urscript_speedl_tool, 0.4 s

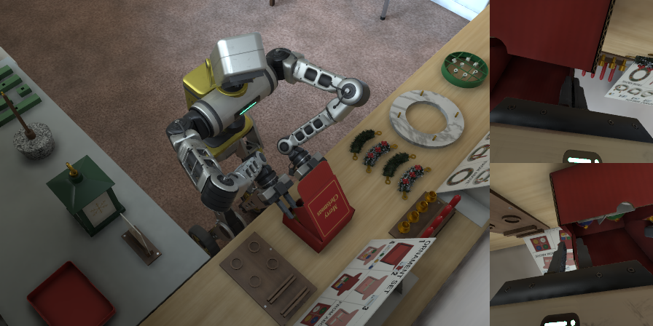R 149 1346 675, 60 53 -60, 71 1 71, 20. L 282 1347 768, 68 27 -68, 71 0 71, 2. Base. Camera 2299, -1 84 54, 100 1 0

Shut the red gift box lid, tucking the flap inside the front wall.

speedl(in_tool([-0.048, -0.124, -0.026, -0.20, 0.74, -0.36]), a=5) # right
rq_move(99) # right
speedl(in_tool([0.000, 0.000, 0.000, 0.00, 0.00, 0.00]), a=5) # left
rq_move(254) # left
set_base([0.000, 0.000, 0.000])
